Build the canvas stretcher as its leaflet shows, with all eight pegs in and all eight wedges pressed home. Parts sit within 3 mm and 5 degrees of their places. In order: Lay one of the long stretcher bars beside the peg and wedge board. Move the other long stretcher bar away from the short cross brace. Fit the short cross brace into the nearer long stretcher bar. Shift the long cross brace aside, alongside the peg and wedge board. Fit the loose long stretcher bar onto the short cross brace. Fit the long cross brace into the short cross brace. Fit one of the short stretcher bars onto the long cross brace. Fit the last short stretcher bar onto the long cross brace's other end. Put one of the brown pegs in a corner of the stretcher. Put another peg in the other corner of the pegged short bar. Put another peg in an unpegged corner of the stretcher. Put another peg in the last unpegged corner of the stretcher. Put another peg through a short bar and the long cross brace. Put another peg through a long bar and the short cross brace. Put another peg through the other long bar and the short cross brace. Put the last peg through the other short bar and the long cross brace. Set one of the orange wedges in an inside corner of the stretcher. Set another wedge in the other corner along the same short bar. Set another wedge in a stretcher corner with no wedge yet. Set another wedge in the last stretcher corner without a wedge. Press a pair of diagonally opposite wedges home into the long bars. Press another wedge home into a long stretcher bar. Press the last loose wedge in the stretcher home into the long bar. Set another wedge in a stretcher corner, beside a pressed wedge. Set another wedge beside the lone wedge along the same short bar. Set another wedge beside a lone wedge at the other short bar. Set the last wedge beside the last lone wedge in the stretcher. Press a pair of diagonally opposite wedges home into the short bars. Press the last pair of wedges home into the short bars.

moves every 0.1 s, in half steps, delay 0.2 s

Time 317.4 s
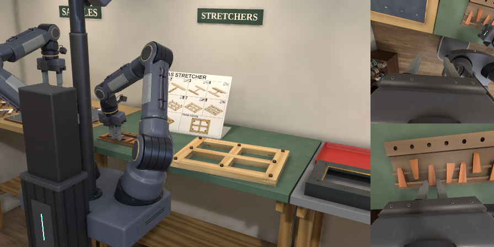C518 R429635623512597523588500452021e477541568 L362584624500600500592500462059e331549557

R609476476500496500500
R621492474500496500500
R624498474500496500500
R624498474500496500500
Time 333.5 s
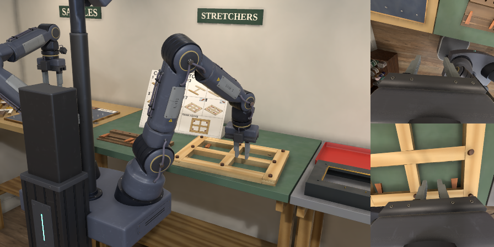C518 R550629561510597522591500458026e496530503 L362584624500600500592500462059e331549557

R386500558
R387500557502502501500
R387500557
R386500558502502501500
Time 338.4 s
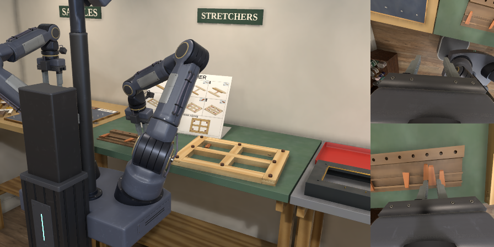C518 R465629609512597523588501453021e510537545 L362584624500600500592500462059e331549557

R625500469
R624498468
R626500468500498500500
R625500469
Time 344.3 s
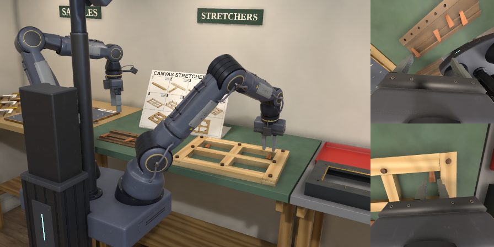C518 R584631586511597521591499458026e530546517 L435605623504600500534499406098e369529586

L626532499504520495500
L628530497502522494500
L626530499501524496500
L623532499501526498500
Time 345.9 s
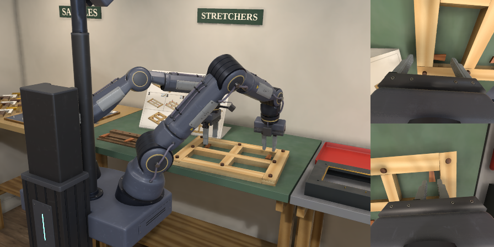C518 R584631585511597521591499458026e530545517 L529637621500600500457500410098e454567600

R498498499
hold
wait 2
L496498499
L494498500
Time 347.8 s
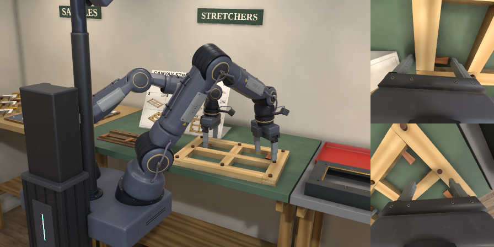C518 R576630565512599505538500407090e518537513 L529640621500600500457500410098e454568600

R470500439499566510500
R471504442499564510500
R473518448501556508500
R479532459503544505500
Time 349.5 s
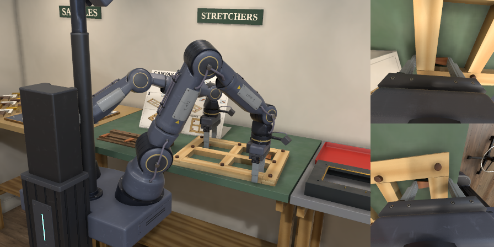C518 R566641542500600500456500410075e512534510 L529641622500600500458500409075e454568601

R497500500500498500460 L497498497500500500460
L497498497500500500460
hold
hold
L497498500
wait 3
R497500500500498500519 L497498500500502500514
hold
hold
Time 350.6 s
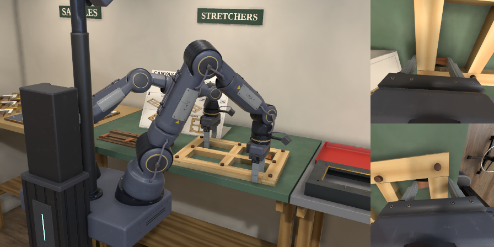C518 R566641542500600500456500410074e512535510 L529641622500600500458500409075e454568601

hold
hold
hold
R497486500 L497488497
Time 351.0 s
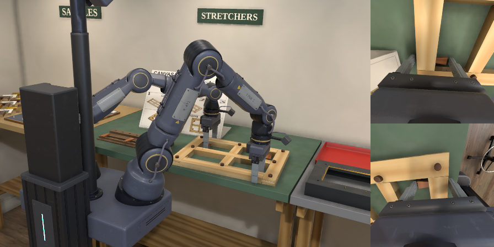C518 R566641542500600500457500410093e512535510 L529641622500600500458500409089e454568601

R497466500 L497468497
R504450514 L483448501
R518450547 L456440512
R531460578e541518516 L425448524
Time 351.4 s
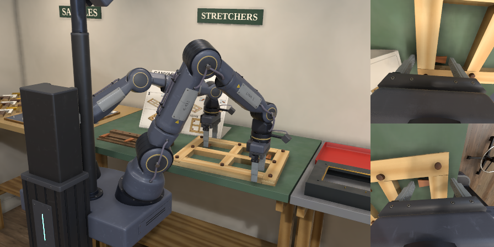C518 R566636542500600500457500410093e509534509 L528636622500600500458500409089e453565600

R541478600e566532530 L399468530
R546494607 L385484534e412426512
R545498614 L381490536
R547500612 L381492533
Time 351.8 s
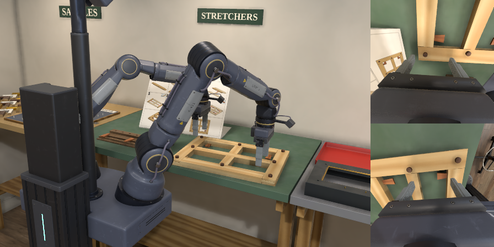C518 R572630557500600500457500410093e517537513 L514628626500600500458500409089e441553603

R545502605 L381492533
R540510596 L380492535
R531524578 L380492535
R520536551 L384494533
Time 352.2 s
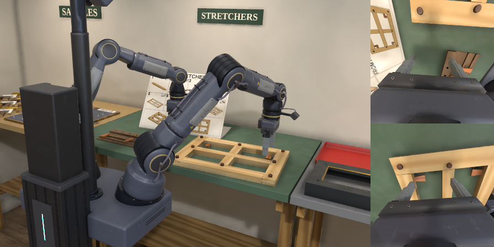C518 R584630584499600500457500410093e535550531 L486626635500600500457500409089e415539605

R509544521 L384492533
R502538504 L380492535
R498518499 L380492535
L382494534
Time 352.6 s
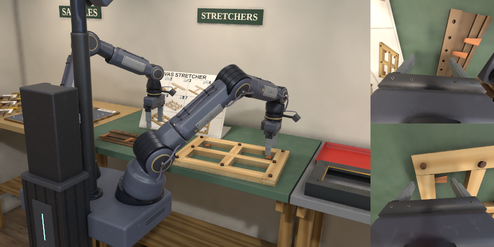C518 R588639594499600500457500410093e539557538 L460625642500600500457500410089e397534604

L381494536
L382494534
L381492536
L382492534
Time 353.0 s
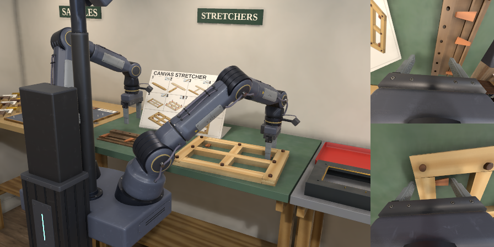C518 R588640594500600500457500409093e539557538 L435623650500600500458500409089e381532600

L386494533
L391494531
L413494526
L445496516
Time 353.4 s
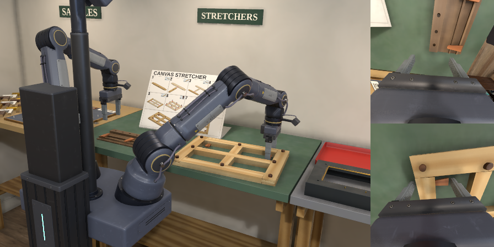C518 R588640594500600500457500409093e539557538 L409622658500600500457500409089e372532596

L475498505
hold
hold
hold
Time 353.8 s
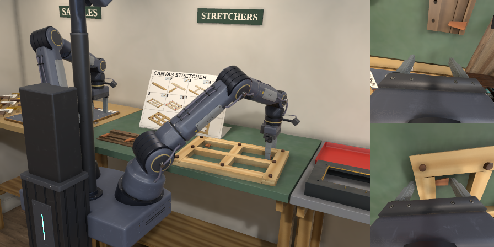C518 R588640594500600500457500409093e539557538 L399622661500600500457500410089e370532595

L498500499
hold
L498502499
hold
hold
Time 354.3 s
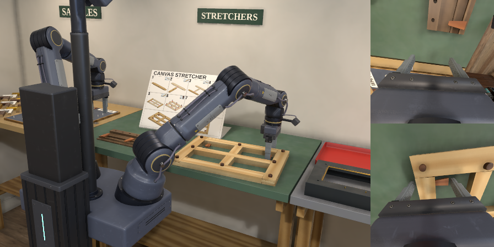C518 R588640594500600500458500409093e539557538 L399622661500600500457500409089e370532595

hold
R498500499500502500460
R498502499500502500460
R498502499500500500460
R497500497500500500460
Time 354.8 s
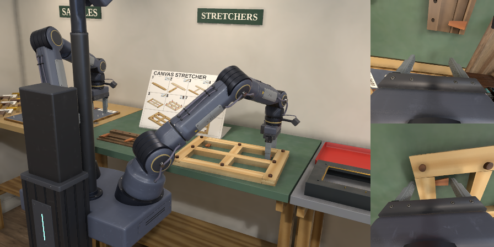C518 R588640594500600500457500410093e539557538 L399622661500600500458500409089e370532595

R498500499500500500460
R498500499500500500460
R498500499500500500460
R498500499500500500460
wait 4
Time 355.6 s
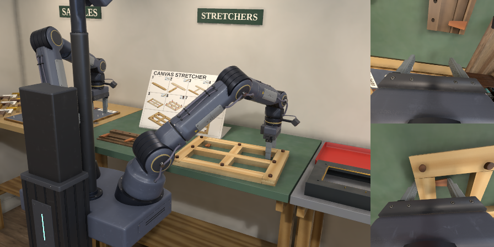C518 R588641594500600500457500410075e539557538 L399622661500600500458500409089e370532595

hold
R498500499500500500519
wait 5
R498486499
R498466499
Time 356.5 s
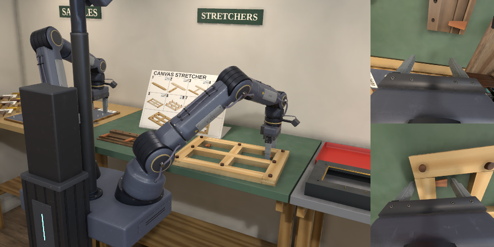C518 R588641594500600500457500410094e539557538 L399622661500600500458500409089e370532595

R481452495
R448450485
R415460473e456446453
R392476467
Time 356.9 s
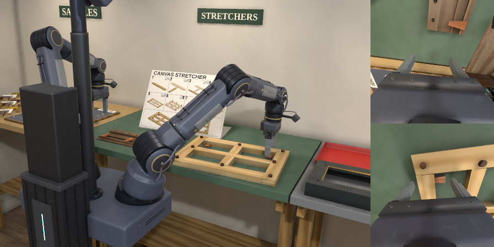C518 R585634593500600500457500410094e535552535 L399622661500600500458500409089e370532595

R381492465
R378498465
R378498465
R378498465
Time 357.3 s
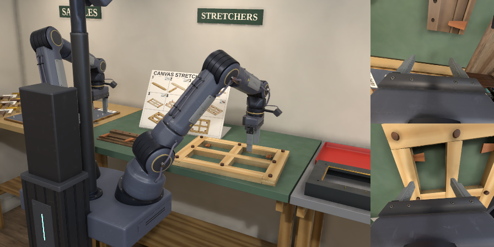C518 R562630586500600500457500410094e522540523 L399622661500600500458500409089e370532595

R376498464500498500500
R377498462
R379500464
R382502466
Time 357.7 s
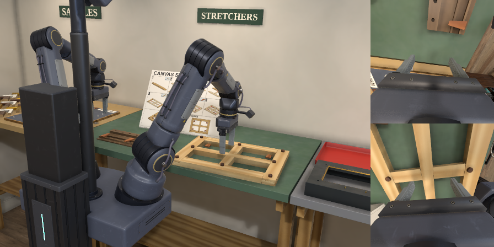C518 R535630579501600500457500410094e509533513 L399622661500600500458500409089e371532595

R395510469
R417526475
R445538485
R472546492
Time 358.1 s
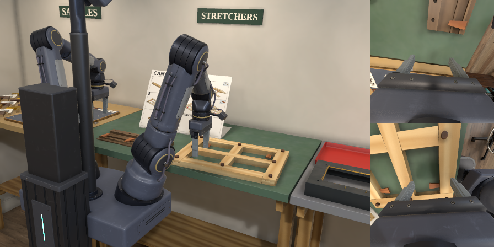C518 R511632572501600500457500410094e501531507 L399622661500600500458500409089e371532595

R493538496
R500520500
R500504500
hold
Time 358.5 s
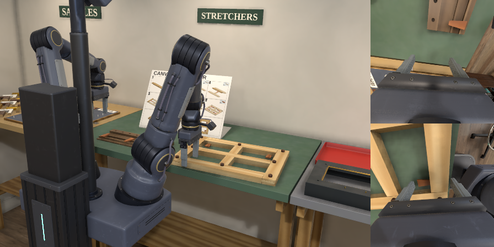C518 R506640570500600499457500410094e505532511 L399622661500600500458500409089e371532595

hold
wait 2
R501500498
R503500497
hold
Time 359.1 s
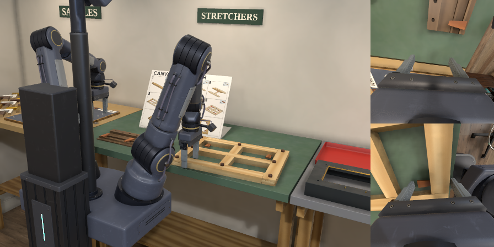C518 R506640570500600500457500410094e505532511 L399622661500600500458500409089e371532595

hold
R498498499
R498498499500500500460
R497500495502500501460
R496502492502500501460
hold
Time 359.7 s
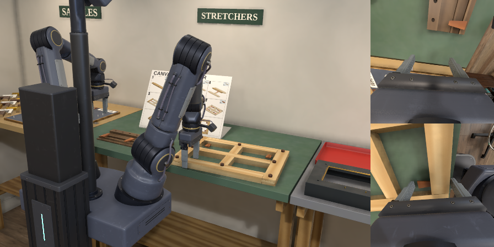C518 R507640570500600500457500410094e505532511 L399622661500600500458500409089e371532595

R498500496
R497500497501500498460
R498500499501500498460
R498500499500500500460
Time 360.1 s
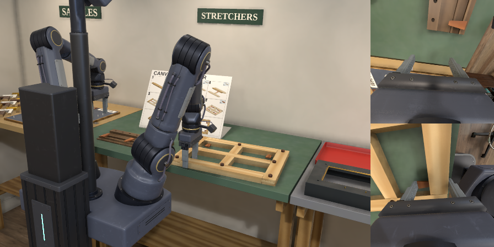C518 R506641569499600500457500410075e504531510 L399622661500600500458500409089e371532595

R498500499500500500460
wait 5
R498500499500500500514
hold
hold
hold
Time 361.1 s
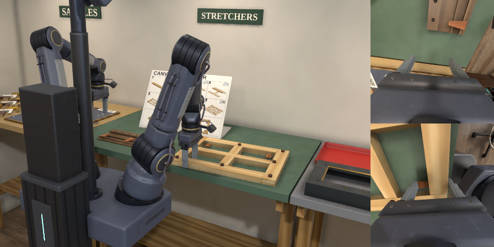C518 R506641569500600501457501410078e504531509 L399622661500600500458500409089e371532595

hold
R501482498 L477490512
R498460499 L444478529
R484448507498486499500 L414466543
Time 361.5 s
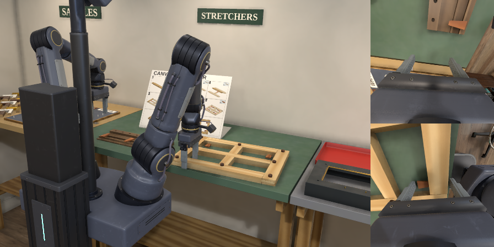C518 R506640569500600501457501410089e503531509 L398621662500600500457500410089e370532595

R465450523497466495500 L398460553
R452464538496450492500 L390458562
R443482546498440490500 L388458562
R439496548499438489500 L404464552500500500500
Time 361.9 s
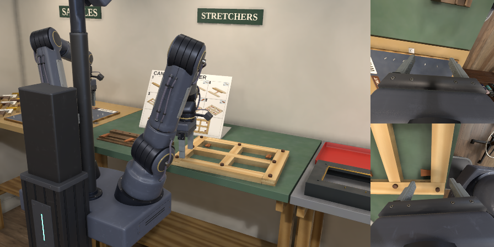C518 R501630573503600500473500404089e501531506 L380614672500600500458500409089e369532597

R437500547502438488500 L423470539e509516539
R438498549503436490500e529510568 L454480524
R436498551503434490500 L482490509
R439500548505438491500
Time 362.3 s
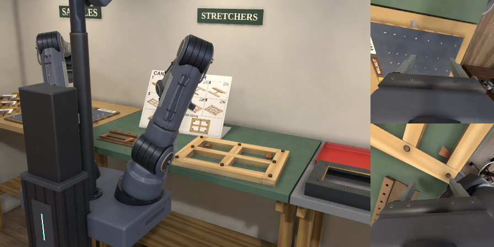C518 R486629585512599504527500404089e509533522 L360607683501600500457500410089e371536606

R436500548506438492500
R434500551506436492500 L501498496
R438502549508438494500
R446510543508446494500
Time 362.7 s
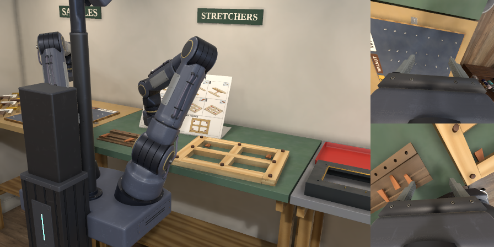C518 R472629597515598514568500427089e510535538 L360607683500600500458500409089e371536606

R459520531507460495500e499518554
R475518518504476498500
R491508505
hold
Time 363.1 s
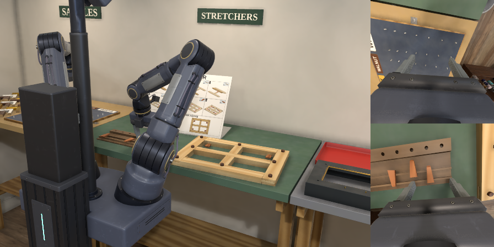C518 R463632604513597522587499451089e510538548 L360607683500600500458500409089e371536606

R503498497502500501500
hold
hold
R500500497
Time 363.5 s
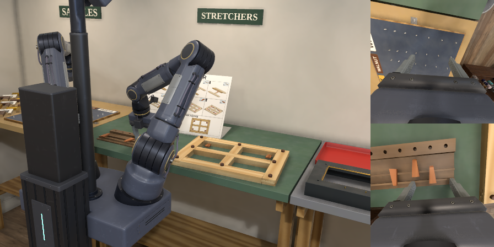C518 R463633604512597523588500452089e510538549 L360607683500600500458500409089e371536606

hold
L503496497
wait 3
R501498498500500500460
R501498498500500500460
R500500497500500500460
hold
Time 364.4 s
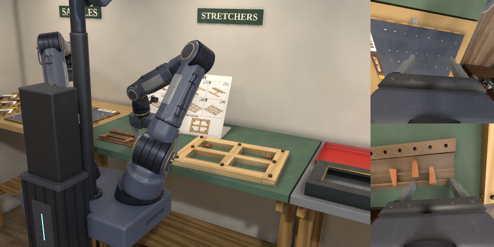C518 R463633604512597523588500452089e510539549 L360607683500600500458500409089e371536606

R500498497500500500460
R503498497500500500464
hold
hold
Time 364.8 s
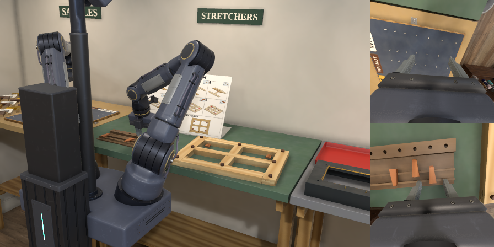C518 R463633604512597522588500452049e510539549 L360607683500600500458500409089e371536606

hold
hold
R500502497
R500512497
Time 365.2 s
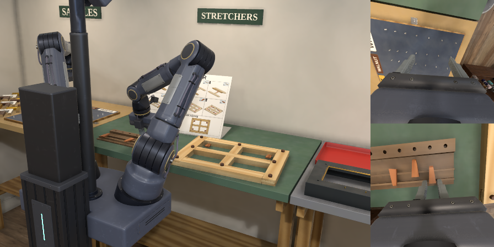C518 R463633604512597522588500452026e510539549 L360607683500600500458500409089e371536606

R501522498
R501524498
R501522496
hold
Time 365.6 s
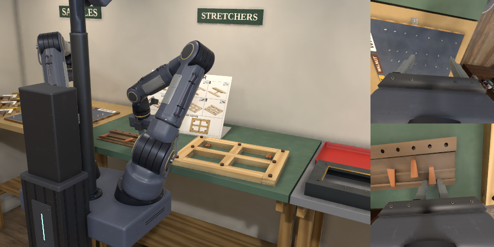C518 R463636604512597522588500452026e510539552 L360607683500600500458500409089e371536606

R500502497
hold
hold
R501498498500500500493
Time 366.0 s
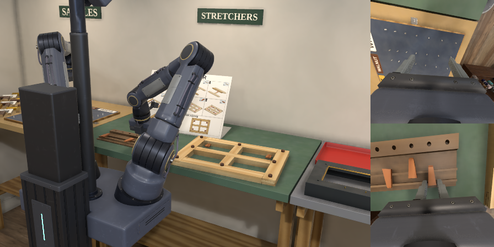C518 R463638604512597522588500452026e509540553 L360607683500600500458500409089e371536606

hold
hold
hold
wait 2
R500496497
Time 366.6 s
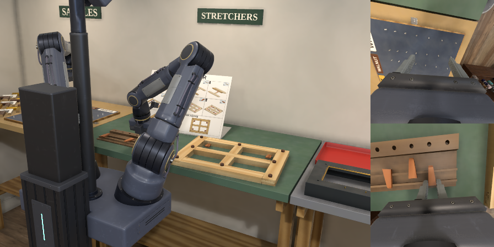C518 R463638604512597522588500452021e509540553 L360607683500600500458500409089e371536606

R500486497
R510472498500494500500
R537456502500476500500
R566454506500458500500
R584472508500444500500
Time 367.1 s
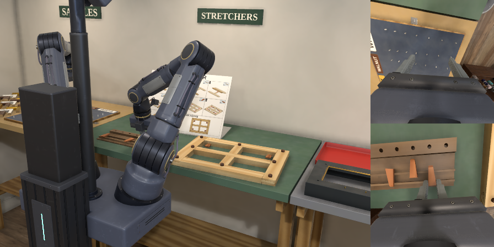C518 R466633605510597523592500460021e512538546 L360607683500600500458500409089e371536606

R594490509500436500500e548512431
R599498510500430500500e550520440
R599498510501430498500e550526453
R600500508501430498500e554534464
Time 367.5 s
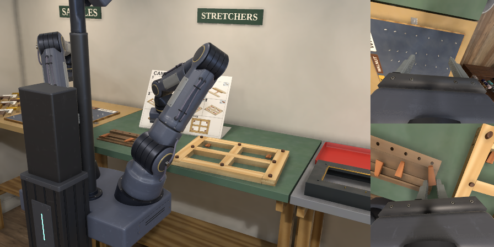C518 R486629607498597525600501505021e522540530 L360607683500600500458500409089e371536606

R600500505500432500500e557544475
R600500505498432499500e561554486
R600500505500430497500e562562495
R601502507501430498500
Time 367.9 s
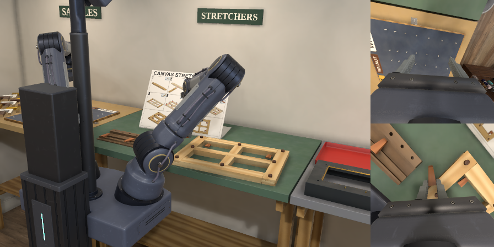C518 R504629609487597522588501547021e531546525 L360607683500600500458500409089e371536606

R598506504500434500500
R584518503500442500500
R564530501500454497500
R533538501500476497500
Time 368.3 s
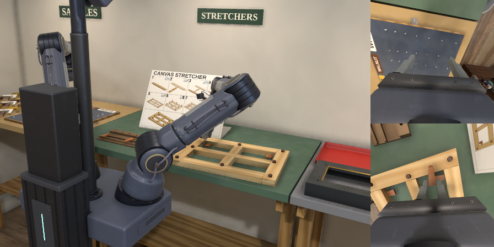C518 R528631611477596512550501586021e546563526 L360607683500600500458500409089e371536606

R507536501501492498500
R497522497
hold
hold
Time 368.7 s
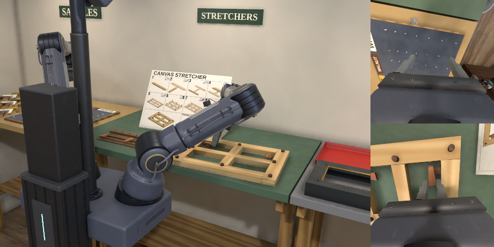C518 R532638611476597510540500592021e549568528 L360607683500600500458500409089e371536606

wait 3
R498498499
hold
R498498499
hold
hold
R496500502500502497500
R491500505501502496500
